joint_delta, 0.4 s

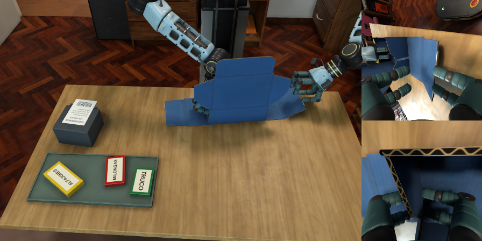R joints 79 19 -114 80 81 -65 -31, 473 -89 -5, 1 -8 -100, -11 99 -8, 0, tips 19 -7 107, 19 6 106, -19 6 106, -19 -8 107. L joints 56 68 -87 95 127 -45 -87, 436 214 47, 8 -71 -70, -8 70 -71, 35, tips 19 25 109, 19 -26 111, -19 -27 111, -19 26 110. Torso joints 714. Base. Camera 1279 -147 802, -69 -4 -73, -3 100 -2

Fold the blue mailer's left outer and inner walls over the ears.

R492495496491498505498500t500503498i500496498m500497500r500505499 L504507505518502504511503t500503503i500500501m500500500r500499499 T499 B500500500
